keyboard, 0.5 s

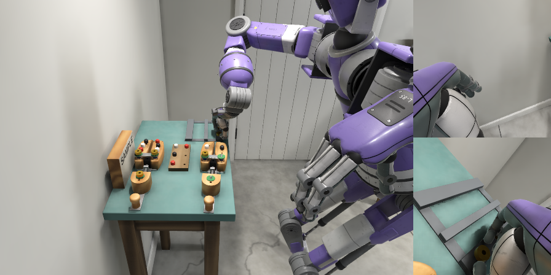R 51 561 934, 0 100 0, -36 0 93, 17, tips 17 24 106, 17 70 108, 7 44 74, -10 40 66. L 172 241 266, 0 100 0, 99 0 17, 96, tips 15 12 123, 21 -106 124, 4 -106 125, -13 -107 122. Base. Camera 573, 0 52 85, 100 0 0

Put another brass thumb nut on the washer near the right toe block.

R> f2 x6 thumb 0 4 0 index 1 -5 0
